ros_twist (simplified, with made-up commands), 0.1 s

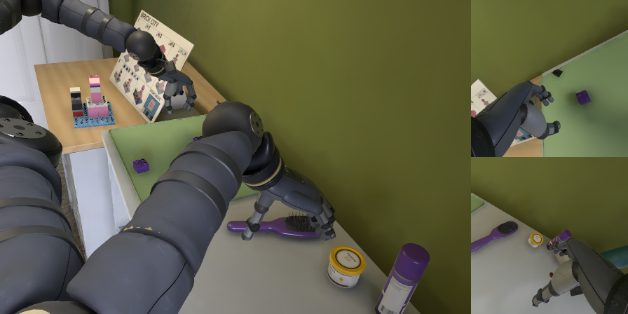R 370 -449 1051, 0 0 -100, 88 -48 0, 96, tips 15 -12 123, 21 106 124, 4 106 125, -13 107 122, -28 104 102. L 609 121 948, 0 0 -100, -100 5 0, 42, tips 15 -18 124, 24 -75 125, 6 -75 126, -10 -40 66, -22 -39 59. Base. Camera -37 -701 1492, 62 56 -56, 71 -70 9

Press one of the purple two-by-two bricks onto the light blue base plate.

right_twist: {linear: {x: 0.000, y: 0.000, z: 0.000}, angular: {x: 0.00, y: 0.00, z: 0.00}}
right_gripper: {position: 0.096}
right_thumb: {thumb_x: 0.000, thumb_y: 0.000, thumb_z: 0.000}
right_index: {index_x: 0.000, index_y: 0.000, index_z: 0.000}
right_middle: {middle_x: 0.000, middle_y: 0.000, middle_z: 0.000}
right_ring: {ring_x: 0.000, ring_y: 0.000, ring_z: 0.000}
right_little: {little_x: 0.000, little_y: 0.000, little_z: 0.000}
left_twist: {linear: {x: 0.049, y: -0.186, z: -0.060}, angular: {x: 0.02, y: 0.02, z: -0.52}}
left_gripper: {position: 0.042}
left_thumb: {thumb_x: 0.000, thumb_y: 0.000, thumb_z: 0.000}
left_index: {index_x: 0.000, index_y: 0.000, index_z: 0.000}
left_middle: {middle_x: 0.000, middle_y: 0.000, middle_z: 0.000}
left_ring: {ring_x: 0.000, ring_y: 0.000, ring_z: 0.000}
left_little: {little_x: 0.000, little_y: 0.000, little_z: 0.000}
cmd_vel: {linear: {x: 0.000, y: 0.000}, angular: {z: 0.00}}
